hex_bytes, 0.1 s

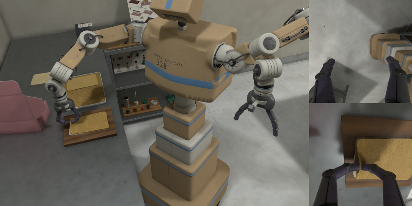R -458 860 1006, 6 100 2, 96 -6 26, 0, tips 0 -9 130, 0 7 132. L 329 689 751, 0 100 0, -77 0 64, 126, tips 0 75 146, 0 -74 147. Base. Camera 904, -4 60 80, 100 6 0

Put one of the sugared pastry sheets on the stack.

8007EB823800800800FFF800800800800800800800800800800800800000800800800800800800800800800
